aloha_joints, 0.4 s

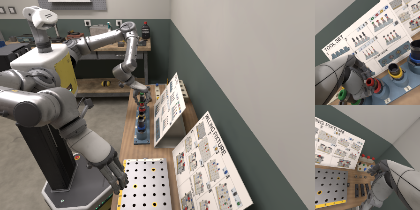R joints 46 133 -61 108 -82 44 -141, 413 -618 294, 0 0 -100, 81 -59 0, 104, tips 9 -10 133, 25 112 135, 7 113 135, -11 113 131. L joints 100 37 -93 116 -122 76 -74, 519 -2 131, 0 0 -100, -100 3 0, 28, tips 15 -28 134, 25 -72 136, 7 -72 135, -11 -67 131. Torso joints 687. Base. Camera 524 -953 735, 8 83 -55, 100 -10 0
[1.744, 0.652, -1.628, 2.023, -2.125, 1.318, -1.295, 0.27, 0.015, -0.028, 0.134, 0.025, -0.072, 0.136, 0.007, -0.072, 0.135, -0.011, -0.067, 0.131, 0.794, 2.325, -1.063, 1.893, -1.424, 0.761, -2.463, 1.00, 0.009, -0.010, 0.133, 0.025, 0.112, 0.135, 0.007, 0.113, 0.135, -0.011, 0.113, 0.131, 0.687, 0.000, 0.000, 0.000]

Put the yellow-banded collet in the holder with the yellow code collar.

[1.789, 0.749, -1.600, 2.034, -2.044, 1.307, -1.366, 0.47, 0.013, -0.018, 0.134, 0.025, -0.083, 0.136, 0.007, -0.083, 0.136, -0.011, -0.083, 0.131, 0.794, 2.326, -1.062, 1.895, -1.425, 0.761, -2.461, 1.00, 0.009, -0.010, 0.133, 0.025, 0.112, 0.135, 0.007, 0.113, 0.135, -0.011, 0.113, 0.131, 0.687, 0.000, 0.000, 0.000]
